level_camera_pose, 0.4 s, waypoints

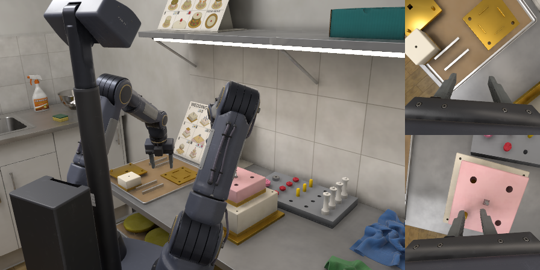R 63 548 1200, 7 98 16, 88 1 -48, 30. L -187 607 1380, 1 97 25, 100 0 -6, 64. Base. Camera 749, -1 33 94, 100 3 0
R516637550507598516588501452030 L453652595501597525600500494064 B500500500

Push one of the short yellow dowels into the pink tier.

R516642550508598516588501452030
